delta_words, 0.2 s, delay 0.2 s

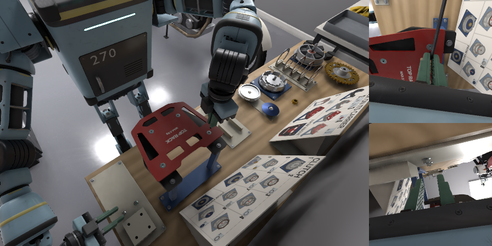R -194 725 116, 66 42 63, -69 0 73, 26. L 109 485 342, 0 100 -1, 44 -1 -90, 4. Base. Camera 771, 4 82 57, 100 -5 0

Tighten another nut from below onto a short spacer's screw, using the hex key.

R right 2 down 5 away 1 L down 4 ccw 4 close 4 B500500500
